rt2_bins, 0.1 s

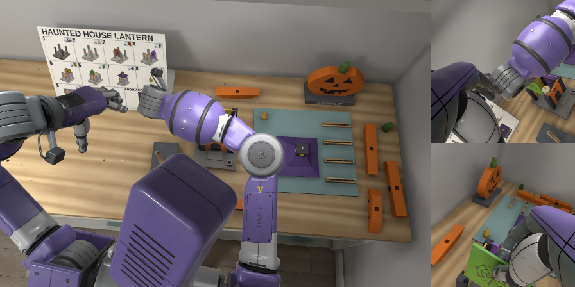R 565 31 249, 32 8 -94, 23 -97 -1, 0, tips 16 40 124, 21 56 123, 4 54 121, -10 40 66. L 351 180 501, 0 0 -100, -91 42 0, 96, tips 15 12 123, 21 -106 124, 4 -106 125, -13 -107 122. Base. Camera 111 -113 1146, 36 8 -93, 20 -98 0

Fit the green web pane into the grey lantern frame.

0 128 129 127 130 126 128 255 128 128 128 128 128 128 128 128 128 128 128 128 128 128 128 128 128 128 0 128 128 128 128 128 128 128 128 128 128 128 128 128 128 128
